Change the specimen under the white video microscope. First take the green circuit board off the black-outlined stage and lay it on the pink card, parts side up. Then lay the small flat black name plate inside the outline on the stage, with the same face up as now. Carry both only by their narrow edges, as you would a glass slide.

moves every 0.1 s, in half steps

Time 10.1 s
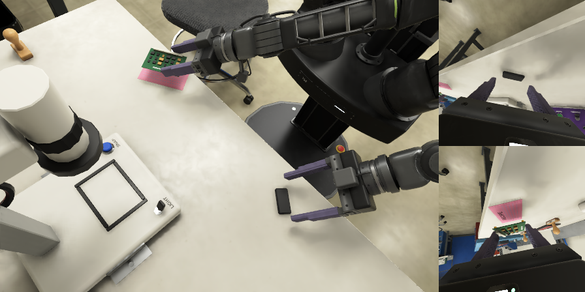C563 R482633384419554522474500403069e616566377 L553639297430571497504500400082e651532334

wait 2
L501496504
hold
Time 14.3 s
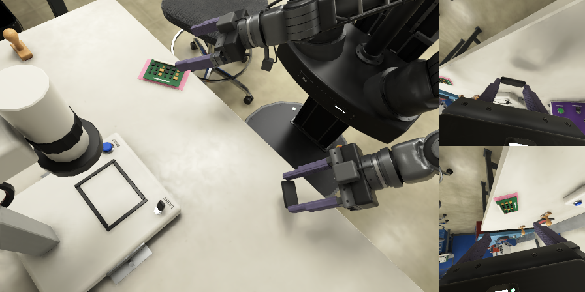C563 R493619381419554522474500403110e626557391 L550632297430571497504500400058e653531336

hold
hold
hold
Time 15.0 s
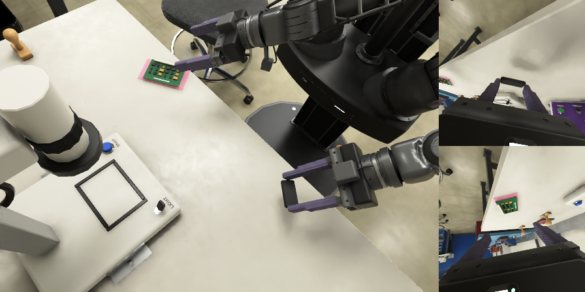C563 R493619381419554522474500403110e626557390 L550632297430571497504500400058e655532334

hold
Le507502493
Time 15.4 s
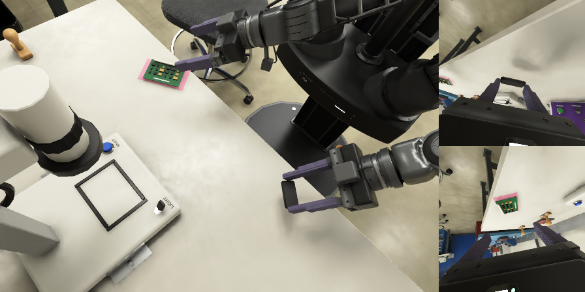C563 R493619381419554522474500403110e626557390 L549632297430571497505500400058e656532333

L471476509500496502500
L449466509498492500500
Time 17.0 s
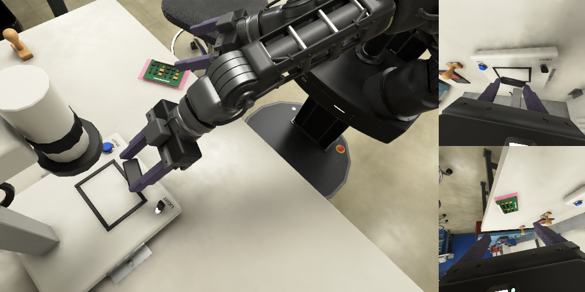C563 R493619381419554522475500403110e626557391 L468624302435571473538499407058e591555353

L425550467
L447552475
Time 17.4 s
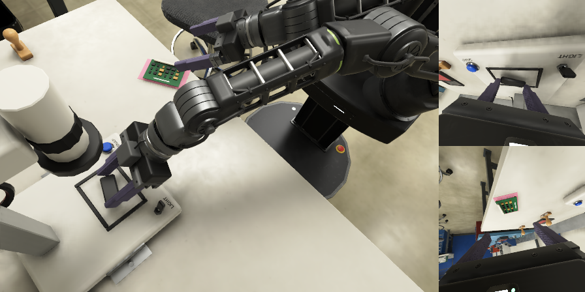C563 R493619381419554522475500403110e626557391 L457634298434571473538500407058e580574347

L497516494
L502506498
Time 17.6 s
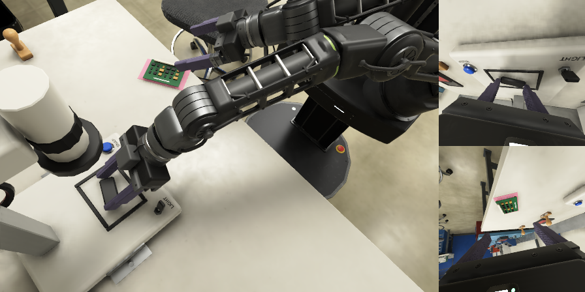C563 R493619381419554522474500403110e626557391 L457636297434570473538500407058e580576346

hold
hold
hold
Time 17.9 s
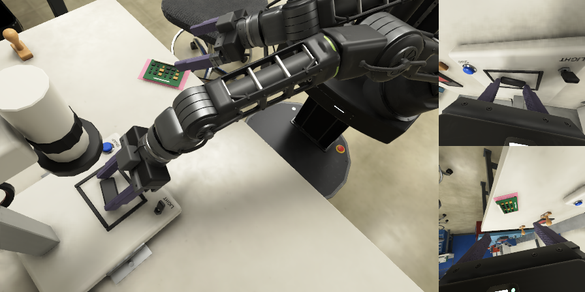C563 R493619381419554522474500403110e626557391 L457636297434570473538500407058e580576346

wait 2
L504500499
hold
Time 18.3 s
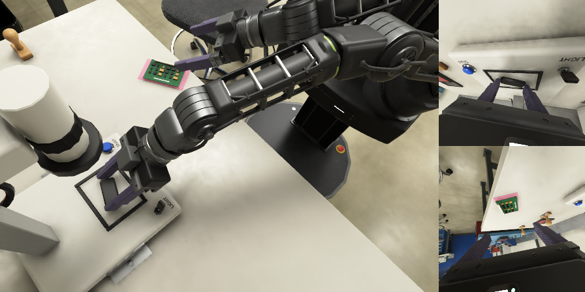C563 R493619381419554522474500403110e626557391 L457636297434570473538500407058e580576346

hold
L502500502500500500516
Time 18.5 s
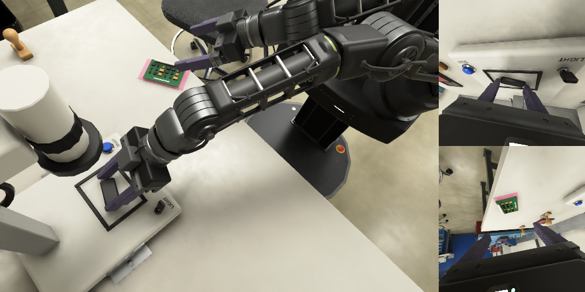C563 R493619381419554522474500403110e626557391 L457636297434570473538500407058e580576346

hold
hold
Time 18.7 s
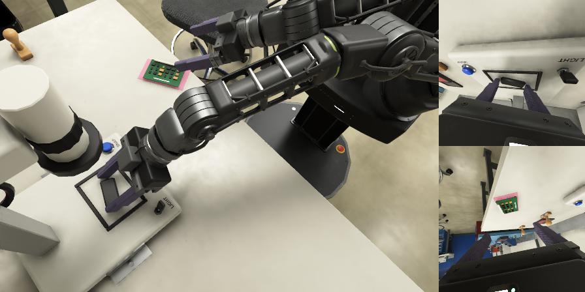C563 R493619381419554522474500403110e626557391 L457636297434570473538500407067e580576346

hold
L502496500
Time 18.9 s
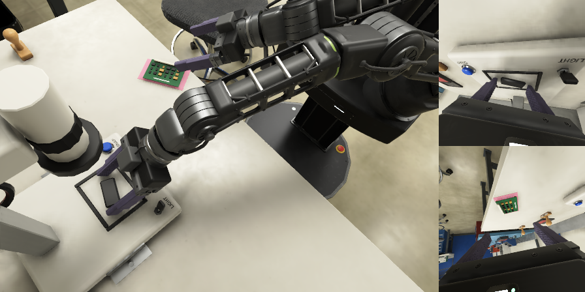C563 R493619381419554522474500403110e626557391 L457636297434570473538500407074e580576346

hold
L502496502
L509486504
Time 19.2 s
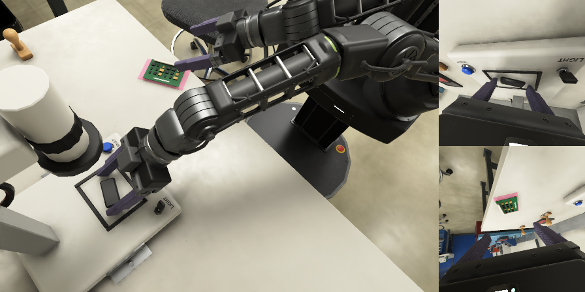C563 R493619381419554522474500403110e626557391 L457636297434570473538500407074e580576346

L518470509
L535456516
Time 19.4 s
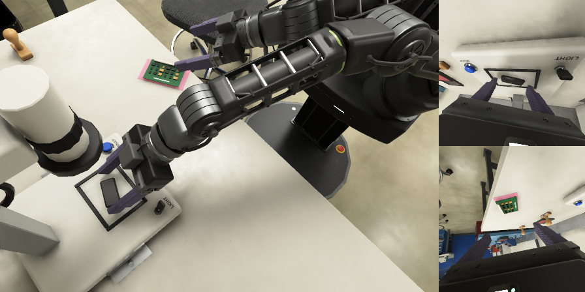C563 R493619381419554522474500403110e626557391 L459633297434570473538500407074e582572347

L557448522500500498535
L573446529
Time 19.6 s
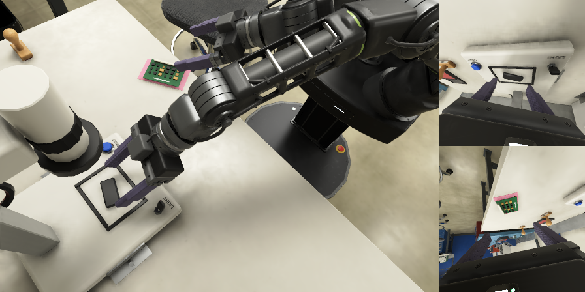C563 R493619381419554522474500403110e626557391 L465628300434570473537500407074e586562349

L579448532
L579452532
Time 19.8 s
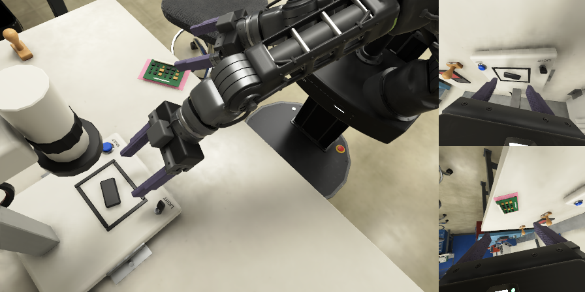C563 R493619381419554522474500403110e626558391 L471623302434570473537500407074e594552353

L577456530
L562464525
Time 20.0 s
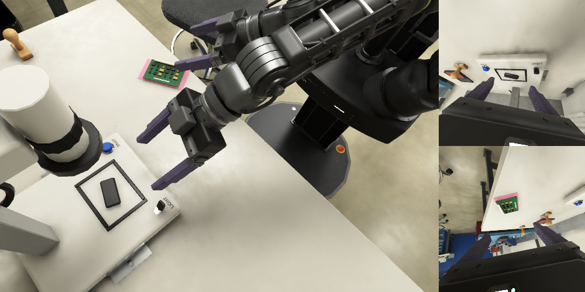C563 R493619381419554522474500403110e626558391 L481617307434570473537500407093e602544355

L544474516
L522486510
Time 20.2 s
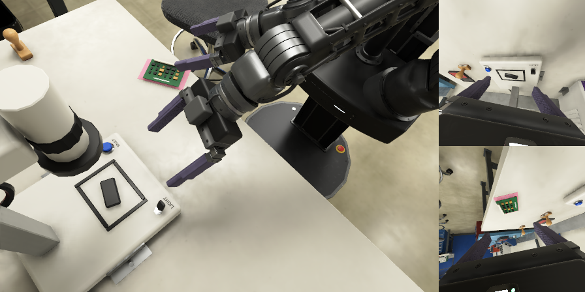C563 R493619381419554522474500403110e626558391 L486615308434570473537500407107e606541357

hold
L502500502
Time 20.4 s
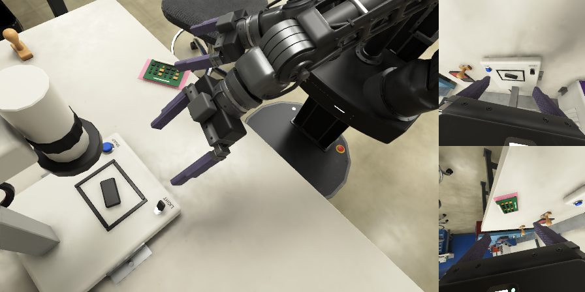C563 R493619381419554522474500403110e626557391 L487613309434571473537500407109e607540357

hold
hold
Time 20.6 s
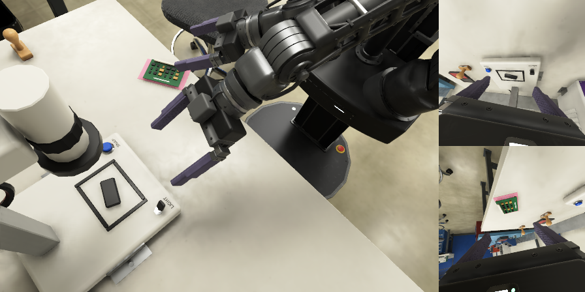C563 R493619381419554522474500403110e626557391 L487614309435571473537500407109e607540357

hold
hold
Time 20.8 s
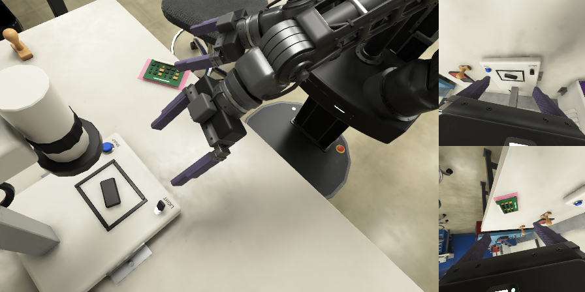C563 R493619381419554522474500403110e626557391 L487614309435571473538500407109e607540357

hold
hold
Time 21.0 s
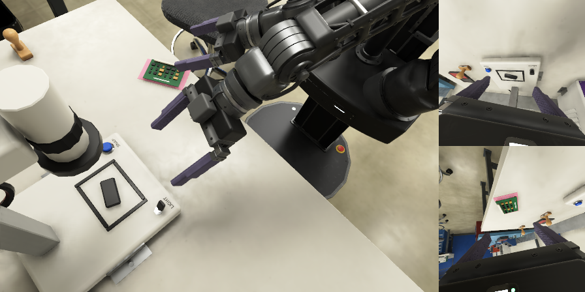C563 R493619381419554522474500403110e626557391 L487614309435571473538500407109e607540357

hold
hold
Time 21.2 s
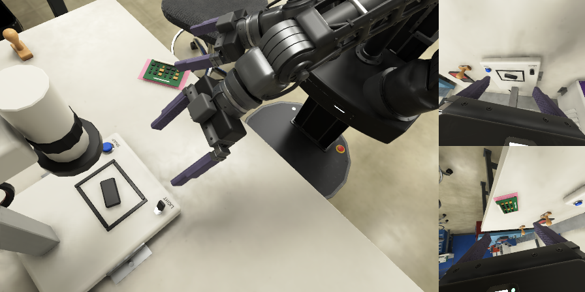C563 R493619381419554522474500403110e626557391 L487614309435571473538500407109e607540357

done
